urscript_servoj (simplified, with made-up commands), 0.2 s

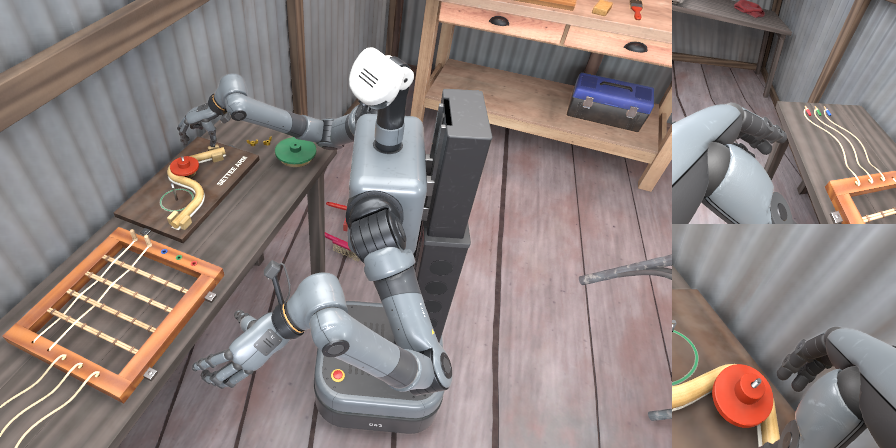R joints 25 40 -8 114 31 -85 26, 625 -287 139, 14 1 -99, 99 3 14, 65, tips 17 6 124, 27 88 124, 6 88 125, -13 40 66. L joints -29 39 78 133 -107 89 -109, 334 479 277, 70 -35 -63, -35 -93 13, 96, tips 17 13 122, 29 -106 123, 6 -107 125, -18 -107 121. Torso joints 542. Base. Camera 90 928 1077, 6 -69 -72, -100 -9 1
right: servoj([0.4379, 0.6926, -0.1311, 1.9814, 0.5359, -1.4763, 0.4463])
right: rq_move(81)
right: set_thumb([0.017, 0.006, 0.124])
right: set_index([0.027, 0.088, 0.124])
right: set_middle([0.006, 0.088, 0.125])
right: set_ring([-0.013, 0.040, 0.066])
left: servoj([-0.5019, 0.6875, 1.3641, 2.3129, -1.8745, 1.5492, -1.8964])
left: rq_move(0)
left: set_thumb([0.017, 0.013, 0.122])
left: set_index([0.029, -0.106, 0.123])
left: set_middle([0.006, -0.107, 0.125])
left: set_ring([-0.018, -0.107, 0.121])
set_torso([0.542])
set_base([0.000, 0.000, 0.0000])

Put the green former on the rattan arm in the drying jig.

right: servoj([0.2328, 0.7182, 0.0236, 2.1513, 0.6497, -1.3632, 0.2921])
right: set_thumb([0.017, 0.005, 0.123])
right: set_index([0.028, 0.088, 0.124])
left: servoj([-0.5021, 0.6870, 1.3653, 2.3144, -1.8748, 1.5496, -1.8958])
set_base([0.000, 0.000, -0.0001])
